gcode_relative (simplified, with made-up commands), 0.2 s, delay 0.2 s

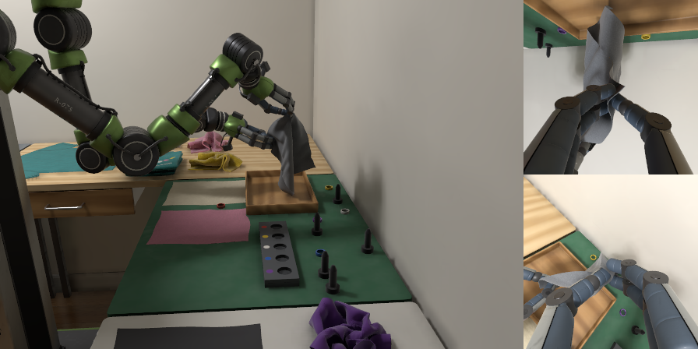R 714 60 269, 73 31 -61, 63 -65 43, 0, tips 0 -8 145, 12 3 147, -12 4 146. L 663 127 166, 86 -37 -36, 39 92 0, 0, tips 0 5 146, 12 -3 147, -12 -3 147. Base. Camera 589 -1149 509, 4 94 -33, 100 -5 -2

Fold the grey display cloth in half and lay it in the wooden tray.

G4 P0
